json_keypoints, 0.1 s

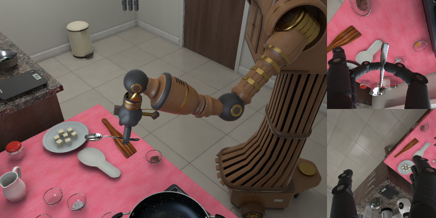R 665 31 528, 0 0 -100, 0 100 0, 126, tips 0 -75 145, 23 74 147, 0 74 147, -23 74 147. L 658 492 204, 22 7 -97, -7 100 5, 4, tips 0 14 129, 23 -86 142, 0 -8 131, -23 -82 143. Camera 485 1210 921, 4 -78 -63, -100 -4 -1
{"right": {"points": [665.3, 31.3, 648.3, 665.3, -41.8, 528.3, 665.3, 104.3, 528.2], "thumb": [0.0, -75.3, 145.1], "index": [23.0, 73.6, 146.7], "middle": [0.0, 73.6, 146.7], "ring": [-23.0, 73.6, 146.7]}, "left": {"points": [632.1, 483.8, 320.7, 657.6, 503.9, 204.6, 659.3, 480.0, 203.3], "thumb": [0.0, 13.8, 129.2], "index": [23.0, -86.1, 141.8], "middle": [0.0, -7.9, 130.7], "ring": [-23.0, -82.3, 142.5]}}

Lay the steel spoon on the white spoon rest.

{"right": {"points": [665.9, 31.3, 648.0, 665.9, -41.8, 528.0, 665.8, 104.3, 528.0]}, "left": {"points": [653.5, 481.8, 321.8, 678.3, 497.4, 205.0, 675.6, 477.7, 203.5], "thumb": [0.0, 9.9, 127.1], "index": [23.0, -90.8, 138.1], "middle": [0.0, -2.3, 127.8], "ring": [-23.0, -82.0, 142.7]}}
